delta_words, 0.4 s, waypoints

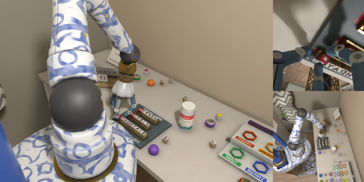R -67 597 711, -17 97 -18, 69 -1 -72, 31, tips 0 -24 146, 20 12 146, -21 12 146. Base. Camera 1361, 0 56 83, 100 0 0

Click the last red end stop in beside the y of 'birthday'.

R left 4 near 3 tipaway 2 tipright 2 close 1i501501500m500500500 B500500500
